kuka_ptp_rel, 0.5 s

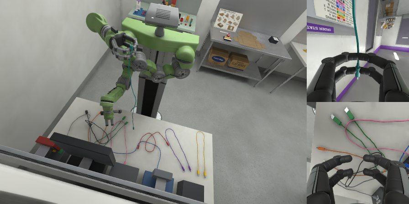R joints 1 -26 79 67 102 165 77, 452 -214 129, 2 -4 -100, 90 43 1, 22, tips 18 -19 131, 18 19 131, -18 19 130, -18 -19 131. L joints -68 74 41 29 -5 155 56, 401 -60 745, 50 86 -9, -86 50 0, 0, tips 19 5 129, 18 -4 130, -18 -10 129, -18 11 129. Torso joints 749. Base. Camera 893 94 1124, -59 -2 -81, -23 96 14

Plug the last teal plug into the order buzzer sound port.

R: PTP_REL {A1 0.03, A2 -0.64, A3 1.84, A4 -1.18, A5 -0.03, A6 0.04, A7 -0.07}
L: PTP_REL {A1 10.33, A2 -5.46, A3 -5.20, A4 17.27, A5 -9.21, A6 -0.20, A7 -8.40}
L: GRIP(0.1)
SET_torso({t1 -4.2})
